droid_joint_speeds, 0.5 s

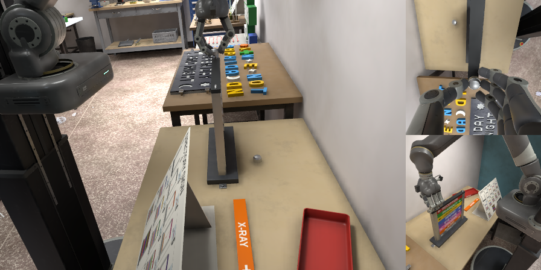R joints -15 34 41 101 -44 65 -139, 438 397 352, 0 0 -100, -99 -13 0, 24, tips 0 -22 176, 30 19 176, 0 25 179, -30 17 177. Torso joints 893. Base. Camera 610 -715 623, -19 86 -48, 98 17 -9

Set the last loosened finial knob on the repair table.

[0.01, -0.03, 0.02, -0.03, 0.01, 0.07, -0.05, 0.94, 0.000, 0.000, 0.000, 0.000, 0.000, 0.000, 0.000, 0.000, 0.000, 0.000, 0.000, 0.000, 0.000, 0.000, 0.000, 0.000]
